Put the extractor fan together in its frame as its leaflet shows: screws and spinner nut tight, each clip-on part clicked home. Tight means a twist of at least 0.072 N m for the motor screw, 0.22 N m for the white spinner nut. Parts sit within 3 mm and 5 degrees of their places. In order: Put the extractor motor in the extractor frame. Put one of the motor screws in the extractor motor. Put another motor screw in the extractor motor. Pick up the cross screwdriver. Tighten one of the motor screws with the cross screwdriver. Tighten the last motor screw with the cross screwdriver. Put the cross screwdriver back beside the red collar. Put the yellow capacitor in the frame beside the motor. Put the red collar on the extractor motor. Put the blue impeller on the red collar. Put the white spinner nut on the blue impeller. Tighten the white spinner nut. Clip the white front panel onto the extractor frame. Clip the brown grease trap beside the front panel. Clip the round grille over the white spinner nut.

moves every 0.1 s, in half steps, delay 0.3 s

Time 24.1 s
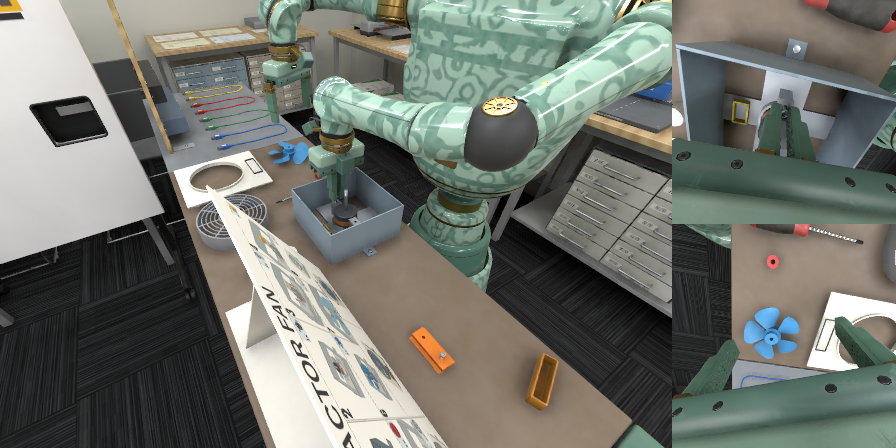C542 R471583447500600500441500419110e482524518 L500609393499600500586501551008e552548342

hold
L501502497
L504502499
hold
L504502500
hold
L503502503
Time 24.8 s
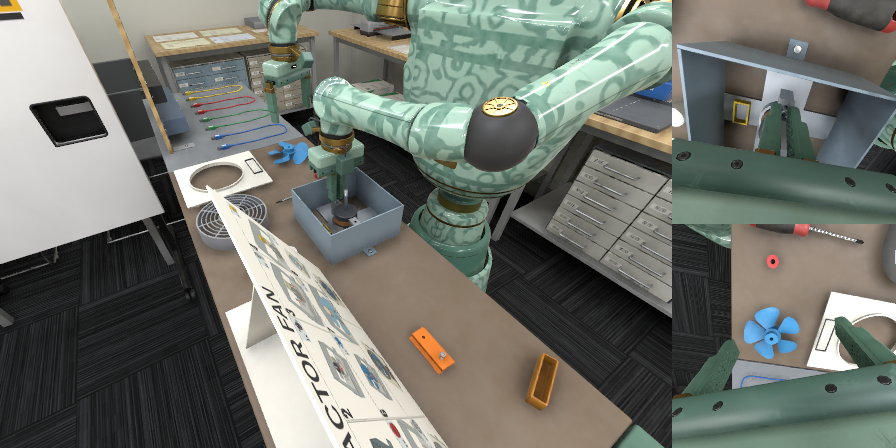C542 R471583447500600500441500419110e482524519 L500609393498600500586501551008e552548342

L501502504
hold
L498500501
L496500501
hold
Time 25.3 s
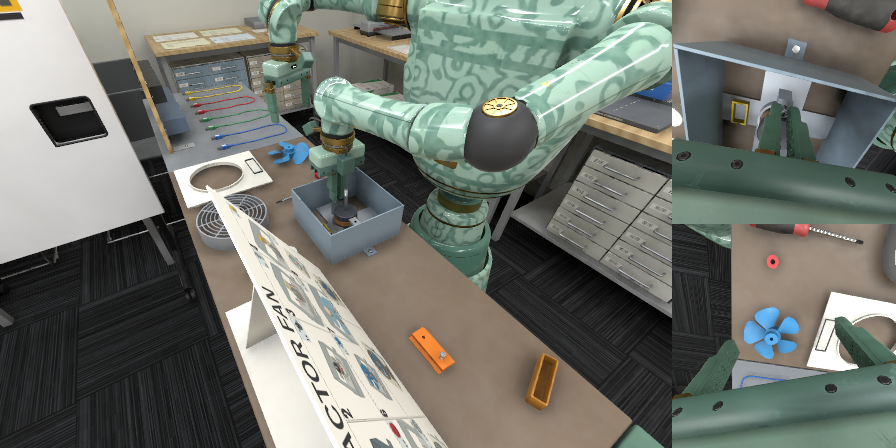C542 R471583446500600500441500419110e482524518 L500610393499600500586501551008e552548342

L499502498
hold
L501502497
L502500499
L503500501
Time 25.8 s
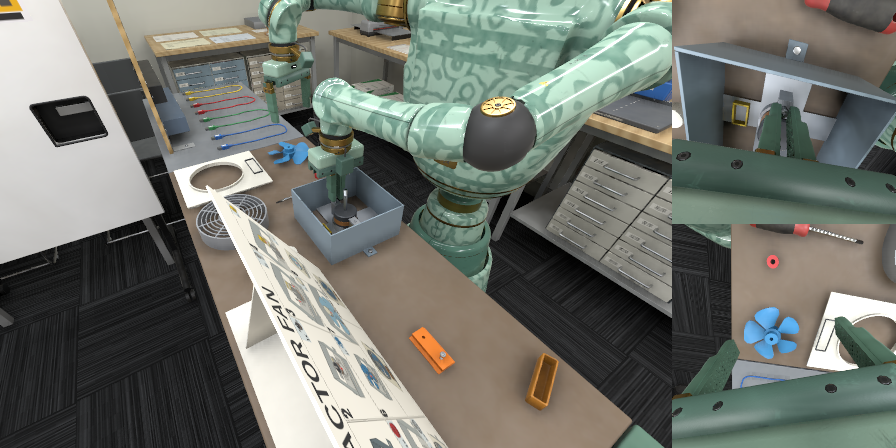C542 R471583447500600500441500419110e482524519 L500610393499600500586501551008e552548343

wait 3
L500500500
L497502499
L499502496
L500502496
hold
L504500499
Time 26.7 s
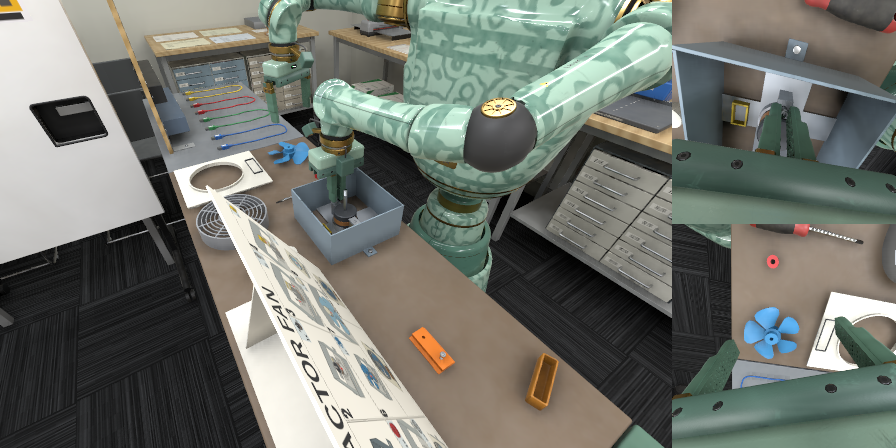C542 R471583447500600500441500419110e482524519 L500610393499600500586501551008e552549343

hold
L503500501
L501502502
L501502504
L500502504
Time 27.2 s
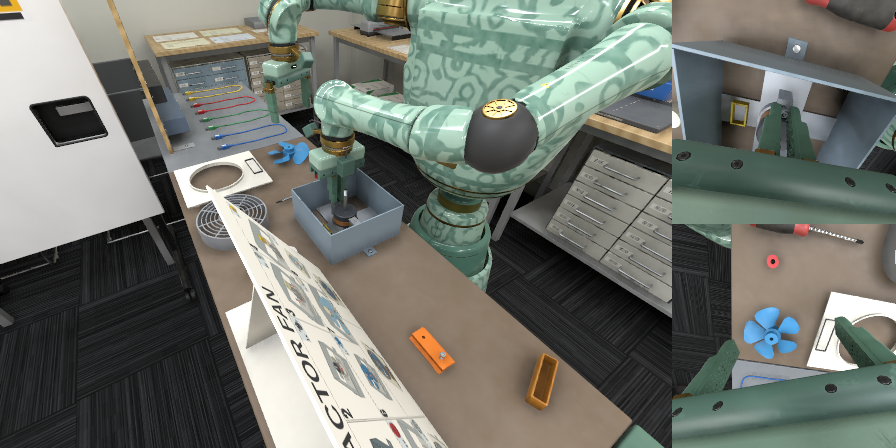C542 R471583447500600500441500419110e482524519 L500611393499600500586501550008e552549342

L497502503
hold
L497502499
L497500497
L499500496
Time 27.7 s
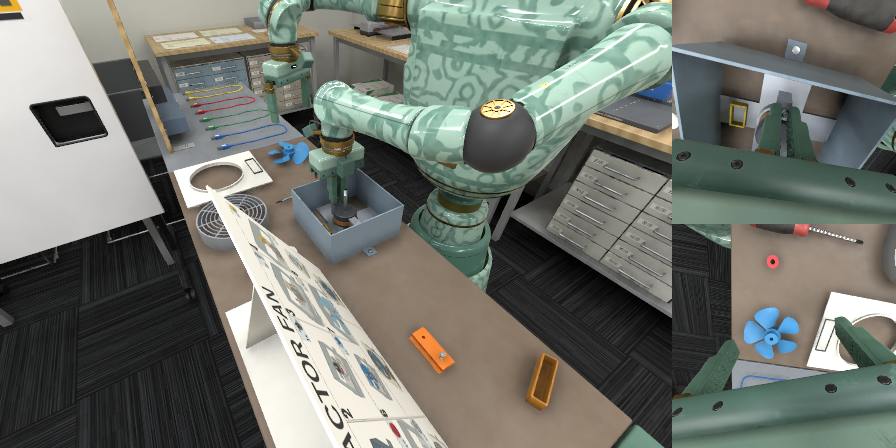C542 R471583446500600500441500419110e482524518 L500611394499600500586501551008e552549343

L499500498
L502502499
hold
hold
hold
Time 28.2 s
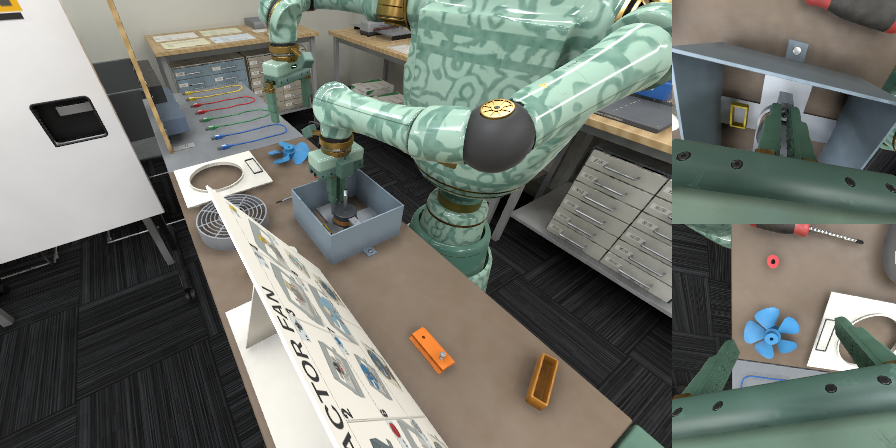C542 R471583447500600500441500419110e482524519 L500612393499600500586501551008e552549343

L500498500500500500516
hold
hold
hold
L503490501
L503464501
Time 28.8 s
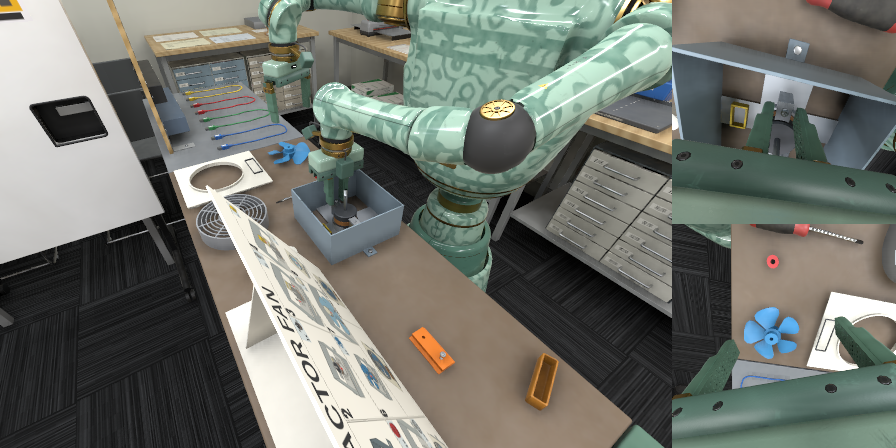C542 R471583447500600500441500419110e482524519 L500612393499600500586501551024e552549343

L503436497
L504410488
L513406469
L530424434e527458433
L545454402e549476413
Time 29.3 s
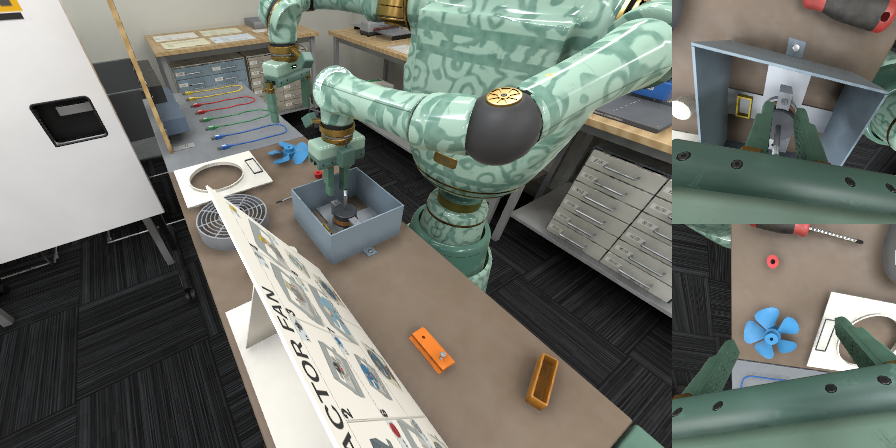C542 R471583447500600500441500419110e482524519 L500603393499600500586501551024e551545341

L552480387501500497500e567490409
L554492382
L554500382
L555502379
L557500378
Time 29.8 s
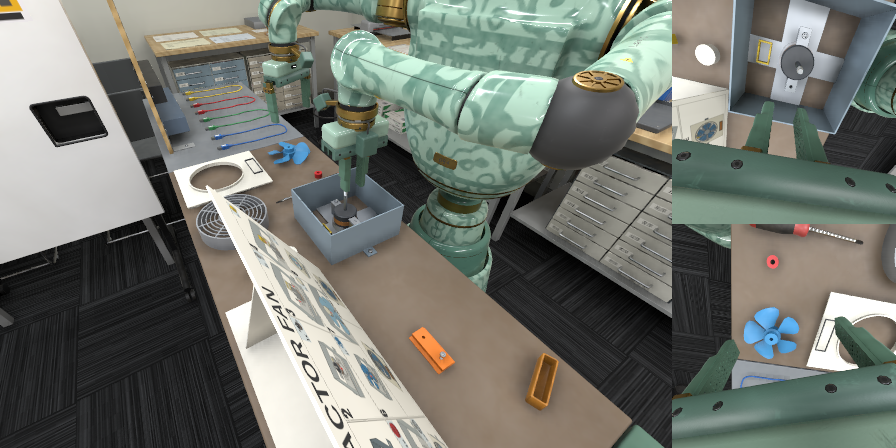C542 R471583446500600500441500419110e482525519 L509589372498600500586501550024e560536323

L555500379
L556500381e593492452
L556500381e592494461
L556500381
L553502384499500498500
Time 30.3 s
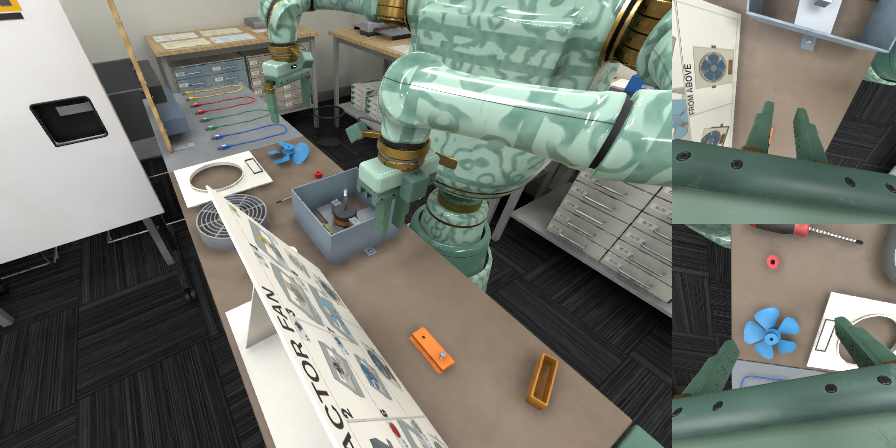C542 R471583446500600500441500419110e482524519 L523589341498600500586501550024e583533305

L551514391
L543526408
L530544436
L519552462
L509546484
